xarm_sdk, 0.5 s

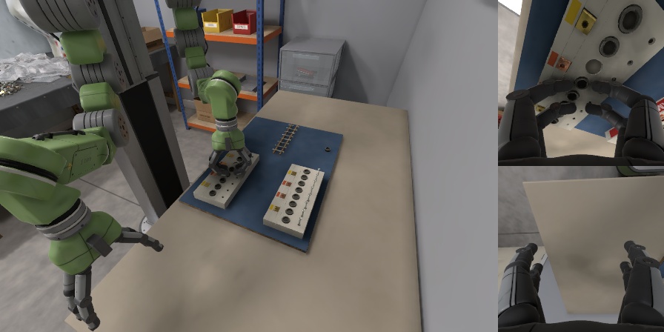R 403 -502 91, 18 0 -98, 0 100 0, 126, tips 18 -74 147, 18 74 147, -18 74 147, -18 -74 147. L 414 -120 36, 9 -15 -98, 86 51 0, 23, tips 18 21 131, 18 -18 131, -18 -14 128, -18 14 128. Base. Camera 708 -557 516, -35 67 -66, 90 44 -3
right.set_servo_cartesian([403.2, -501.6, 91.2, -179.8, 10.1, 179.9])
right.set_gripper_position(850)
right.move_thumb(18.4, -73.9, 146.7)
right.move_index(18.4, 73.7, 146.7)
right.move_middle(-18.4, 73.7, 146.7)
right.move_ring(-18.4, -73.7, 146.7)
left.set_servo_cartesian([413.7, -120.4, 35.7, -179.8, 10.1, 120.9])
left.set_gripper_position(155)
left.move_thumb(18.4, 20.6, 130.5)
left.move_index(18.4, -18.4, 130.7)
left.move_middle(-18.4, -14.0, 128.4)
left.move_ring(-18.4, 14.3, 128.3)
base.move(0.0, 0.0, 0.0)

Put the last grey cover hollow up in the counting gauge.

right.set_servo_cartesian([403.1, -501.7, 91.2, -179.8, 10.1, 179.9])
left.set_servo_cartesian([416.2, -117.5, 38.9, -179.8, 10.0, 119.9])
left.set_gripper_position(162)
left.move_thumb(18.4, 19.7, 130.5)
left.move_index(18.4, -20.2, 130.7)
left.move_middle(-18.4, -19.9, 130.9)
left.move_ring(-18.4, 19.3, 130.2)
base.move(-0.1, 0.2, 0.0)
